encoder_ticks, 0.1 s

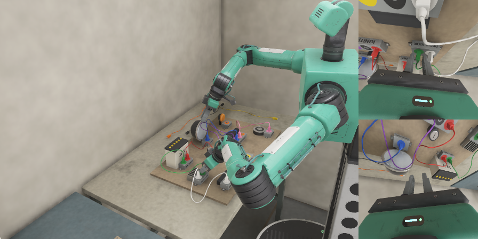R joints 87 29 -94 113 -119 77 -107, 580 -34 1041, 43 12 -90, -27 96 0, 22. L joints 65 60 -96 128 27 -55 66, 516 204 915, 57 -23 -79, 37 93 -1, 22. Torso joints 713. Base. Camera 218 1276 1740, 31 -83 -46, -95 -32 -6
3042,2376,981,3332,689,2926,825,22,2787,2729,950,3502,2356,1420,2794,22,713,0,0,2048

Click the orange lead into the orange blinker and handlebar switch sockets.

3042,2376,981,3333,688,2926,826,22,2797,2747,956,3528,2370,1409,2789,22,713,0,0,2048
